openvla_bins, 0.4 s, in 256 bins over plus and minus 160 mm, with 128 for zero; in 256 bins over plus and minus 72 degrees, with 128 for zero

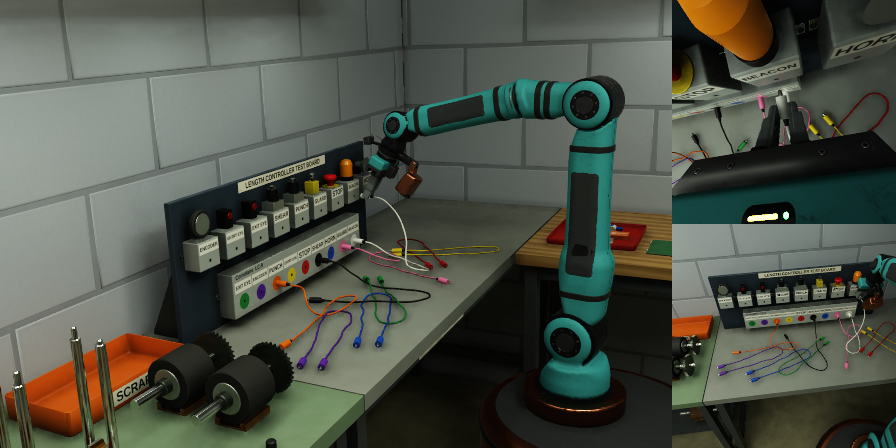R 96 -89 2223, -41 84 36, 49 -14 86, 14. Camera 668, -5 -97 -25

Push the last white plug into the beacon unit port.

120 129 132 128 128 128 0
